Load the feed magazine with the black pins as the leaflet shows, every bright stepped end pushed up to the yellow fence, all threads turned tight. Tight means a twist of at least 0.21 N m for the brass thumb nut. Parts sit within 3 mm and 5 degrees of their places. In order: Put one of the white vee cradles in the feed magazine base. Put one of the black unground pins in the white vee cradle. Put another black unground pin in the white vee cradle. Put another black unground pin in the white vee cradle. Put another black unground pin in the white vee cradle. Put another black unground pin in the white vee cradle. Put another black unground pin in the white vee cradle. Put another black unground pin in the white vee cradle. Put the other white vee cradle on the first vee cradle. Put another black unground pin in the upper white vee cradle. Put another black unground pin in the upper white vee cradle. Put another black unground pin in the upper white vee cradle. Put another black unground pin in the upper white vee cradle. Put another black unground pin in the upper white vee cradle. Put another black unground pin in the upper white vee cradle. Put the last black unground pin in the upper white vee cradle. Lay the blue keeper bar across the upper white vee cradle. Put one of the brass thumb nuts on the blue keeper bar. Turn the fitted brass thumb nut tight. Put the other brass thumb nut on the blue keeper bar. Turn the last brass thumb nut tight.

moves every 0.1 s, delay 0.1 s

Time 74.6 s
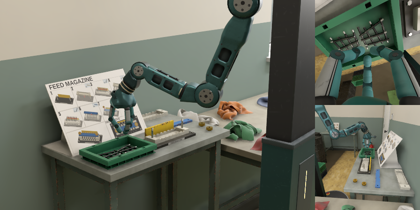C515 R462648709500600500600500490013t500485653i513507652m488507652e540607689

R494499495
hold
hold
R500500500501498499500
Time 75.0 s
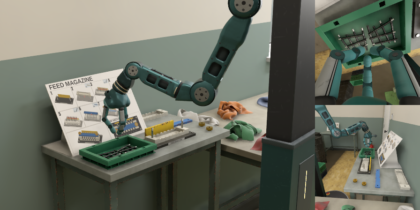C515 R458647707500600501600500494013t500485653i513507652m488507652e537606689

R499501500504494497500
R498501498506490494500
R498502497508486492500
R497502497511482490500
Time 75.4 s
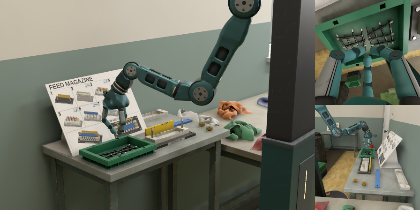C515 R458648707504600505600496501013t500485653i513507652m488507652e535605688

R497503497513478488500
R498503496514473486500
R498503495515469483500
R497503495516465481500
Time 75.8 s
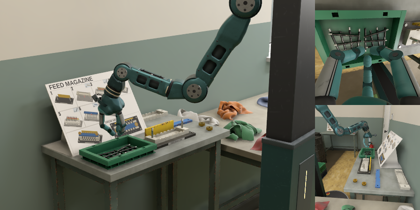C515 R457649706515596525593477529013t500485652i513507652m488507652e529602686

R498503495516462478500
R499503495515459476500
R499503496513456475500
R499504496512454476500
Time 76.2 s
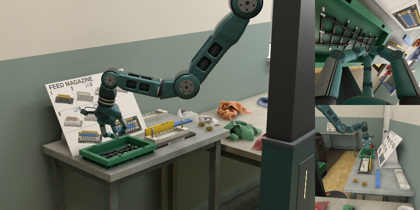C515 R456650705521580556556444561013t500485652i513507652m488507652e520597681

R499503497510453478500
R500503497508453480500
R501503498507453481500
R501503498505454482500
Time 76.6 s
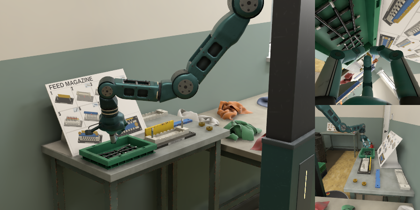C515 R455651704500567575490426566013t500485652i513507652m488507652e520597677

R501503498504455482500
R500502499502456481500
R499502499501458481500
R498502499501459482500
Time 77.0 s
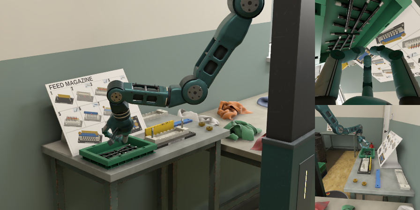C515 R455652703469566568436432537013t500485652i513507652m488507652e527602676

R499503499500459484500
R499502500500460484500
R499502500500461482500
R498502499500462480500
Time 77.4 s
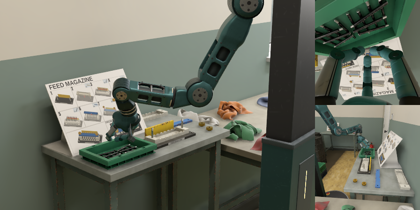C515 R454653702453576545413451492013t500485652i513507652m488507652e532604678

R497502499499463478500
R496502499498464474500
R496502499498465471500
R496501498498464471500
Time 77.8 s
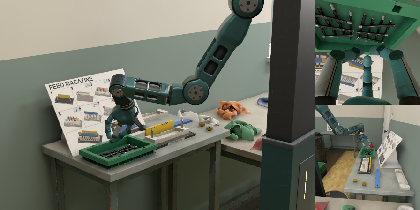C515 R453654701462590520418477447013t500485653i513507652m488507652e527602680

R496502498497463474500
R497502498498461479500
R498502498499460485500
R499502497500459492500
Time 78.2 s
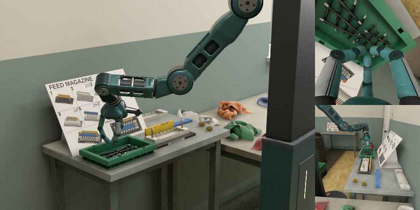C515 R452655700491600505452500412013t500485652i513507652m488507652e515593681

R499502497501458497500
R499503498502458499500
R499503498502458500500
R499503497501458499500
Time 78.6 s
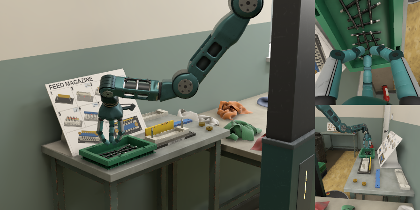C515 R452656699498600503509503400013t500485652i513507652m488507652e521598680

R499503498501460499500
R499505499501465500500
R499506499501472500500
R499506499501482500500
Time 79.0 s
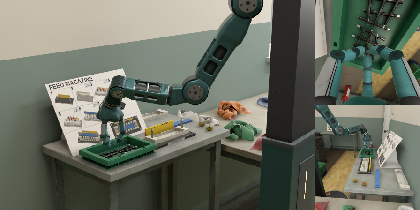C515 R451658698497600503561504421013t500485652i513507652m488507652e529603681

R500505500500490500500
hold
R500501500
hold
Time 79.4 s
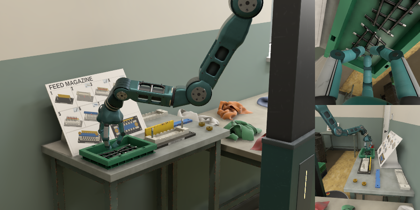C515 R451660698497600503574504433013t500485652i513507652m488507652e532604682

hold
R500503500
R501507500
R501512500
R501514500
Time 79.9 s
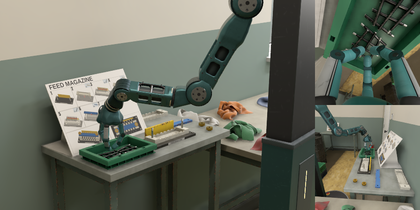C515 R451661698497600503574504433013t500485653i513507652m488507652e532604682

R500514500
R500511500
R500508500
R500506500
